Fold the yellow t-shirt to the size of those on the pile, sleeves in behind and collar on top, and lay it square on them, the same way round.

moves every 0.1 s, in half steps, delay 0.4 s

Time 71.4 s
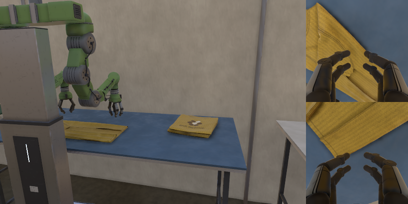C514 R430613621500600500429500570033t518476647i518524647m482524646r482476647e409567549 L338610640500600499589500546033t518524647i518476646m482476646r482524646e312562568

R459500511500476500500 L510504527500530500500
R467500505500484502500 L506502519502520500500
R482498502500492502500 L503500510502510500500
hold
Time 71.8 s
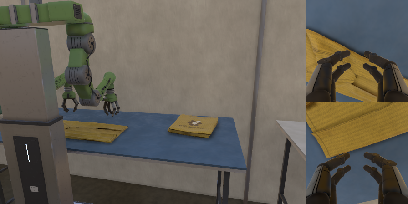C514 R422613625500600500416500553033t518476647i518524647m482524646r482476647e409567551 L341611649500600499598500520033t518524647i518476646m482476646r482524646e315561577

hold
hold
hold
L500500498
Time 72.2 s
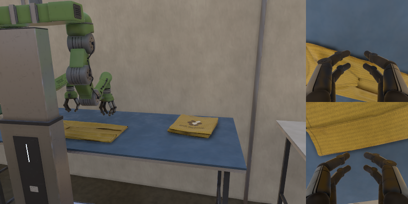C514 R416613627500600500410500544033t518476647i518524647m482524646r482476647e408567552 L342612653500600499600500507033t518524647i518476646m482476646r482524646e317560581

hold
hold
L498498496
hold
hold
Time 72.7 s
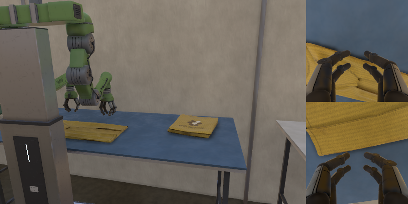C514 R416613627500600500410500544033t518476647i518524647m482524646r482476647e408566552 L342612653500600500600500507033t518524647i518476646m482476646r482524646e317560581

L500498500
R500490498e500488498 L500488500e500490502
R500472498e500470498 L500472498e500474500
R500456498e500458500 L500458498e500458500
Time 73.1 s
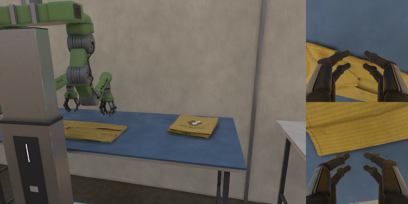C514 R416613627500600500410500544033t518476647i518524647m482524646r482476647e408566552 L342612653500600500600500507033t518524647i518476646m482476646r482524646e317560581

R498448498e500452500 L498450498e500452500
R498448498e500452500 L498448498e500452500
R500456498e500456500 L500454498e500454500
R500468500e500464500 L500468498e500464500
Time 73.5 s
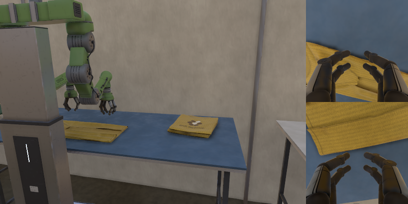C514 R416610627500600500410500544033t518476647i518524647m482524646r482476647e408564552 L342609653500600500600500507033t518524647i518476646m482476646r482524646e317558581

R500484500
hold
hold
hold
